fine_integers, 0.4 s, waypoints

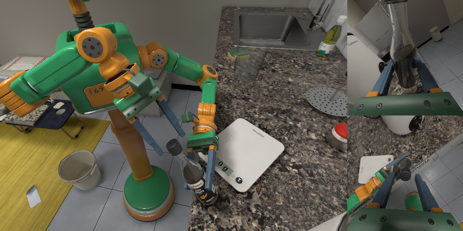R 414 114 1265, 40 35 -85, 28 -93 -25, 50. L 480 156 1142, 84 -52 -13, -51 -69 -52, 49. Camera 647 57 1597, -65 20 -73, 34 94 -5
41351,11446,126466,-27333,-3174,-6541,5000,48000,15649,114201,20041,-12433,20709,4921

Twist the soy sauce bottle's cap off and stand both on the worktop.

41744,11944,125466,-27311,-3169,-6554,5000,47976,15652,114228,20026,-12437,20719,3916
